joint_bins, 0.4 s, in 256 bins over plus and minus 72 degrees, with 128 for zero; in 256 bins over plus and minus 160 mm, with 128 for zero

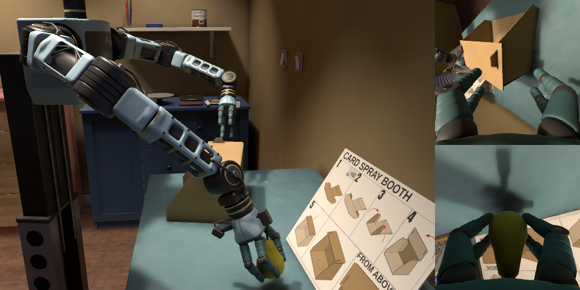R joints 76 43 -123 63 62 -28 -23, 611 -391 65, 48 -15 -87, 29 96 0, 43, tips 19 -29 131, 19 31 131, -19 29 131, -19 -28 131. L joints 71 66 -92 85 133 -63 -93, 476 250 214, -2 -71 -71, 2 71 -71, 83, tips 19 50 131, 19 -49 131, -19 -49 131, -19 49 131. Torso joints 935. Base. Camera 555 -1116 552, -8 96 -28, 100 8 -1

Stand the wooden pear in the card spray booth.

128 128 128 128 128 128 128 63 128 128 128 128 128 128 128 128 128 128 128 128 128 128 128 128 128 128 128 189 128 128 128 128 128 128 128 128 128 128 128 128 128 128 128 128
